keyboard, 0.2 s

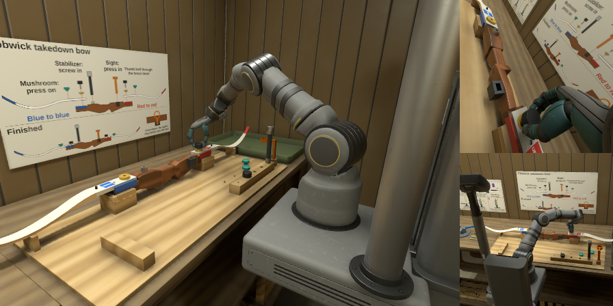R -114 270 984, 0 100 0, -100 0 3, 25, tips 13 20 104, 20 57 105, 5 58 105. Base. Camera 388, 1 29 96, 100 -3 0

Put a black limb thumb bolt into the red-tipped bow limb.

> a1 s1 e23 x15 thumb 1 4 -3 index 0 -1 -1 middle 0 -1 -1
